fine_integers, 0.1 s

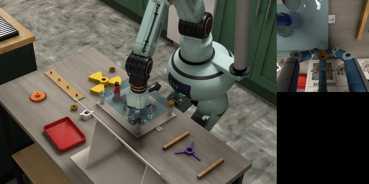R 425 171 71, -1 0 -100, 53 85 0, 21, tips 0 -18 145, 15 10 145, -17 9 145. Base. Camera 1171 1030 1115, -51 -59 -63, -77 64 2
42462,17100,7073,-8577,-30152,44,2092,0,-1832,14529,1517,950,14513,-1698,887,14491,0,0,0

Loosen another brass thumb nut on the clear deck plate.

42469,17112,7150,-755,-31348,69,631,0,-402,13805,-180,-347,13413,302,188,13491,-7,-7,1
